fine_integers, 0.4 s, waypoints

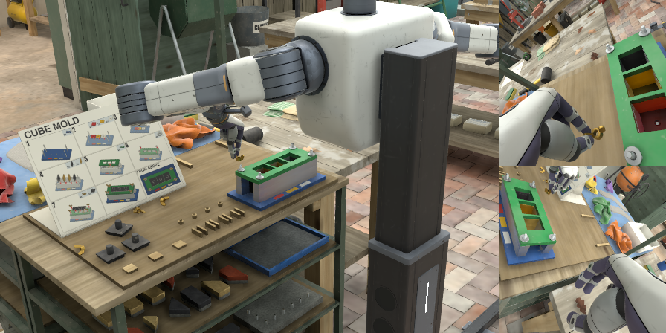R 398 -376 203, 0 0 -100, 74 67 0, 35, tips 15 22 125, 24 71 125, 6 72 125, -10 40 66, -22 39 60. L 503 -6 126, 0 0 -100, -38 92 0, 0, tips 15 -38 124, 17 -52 126, 6 -45 65, -10 -41 58, -22 -41 53. Base. Camera -837 1092 861, 69 -59 -41, -67 -75 -4
39790,-37609,20325,12667,28748,-15,3452,1528,2198,12462,2395,7138,12550,600,7161,12509,-970,4026,6592,-2157,3870,5981,50349,-561,12627,-6160,30790,32,0,1479,-3803,12449,1653,-5187,12561,640,-4464,6486,-1008,-4140,5809,-2164,-4103,5280,0,0,0

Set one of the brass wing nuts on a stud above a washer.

39778,-37593,20335,12669,28746,4,3486,1515,2209,12462,2397,7130,12550,597,7161,12505,-972,4030,6549,-2137,3864,5984,47981,-12345,15247,-8686,30209,29,0,1588,-4505,12207,1835,-4386,12297,640,-4503,6415,-1062,-4183,5783,-2143,-4134,5194,-4,83,3
